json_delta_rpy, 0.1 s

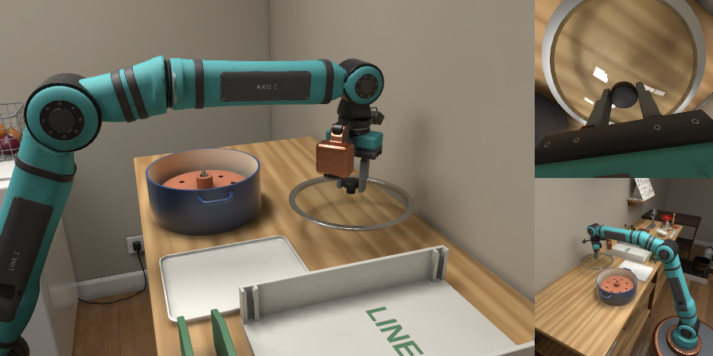R 828 -245 966, -1 0 -100, 46 -89 0, 39. Camera 192 -942 1381, 48 79 -39, 85 -53 -2

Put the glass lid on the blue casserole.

{"arm": {"position": {"x": -8.9, "y": 9.8, "z": 16.2}, "grip": 0.26}}
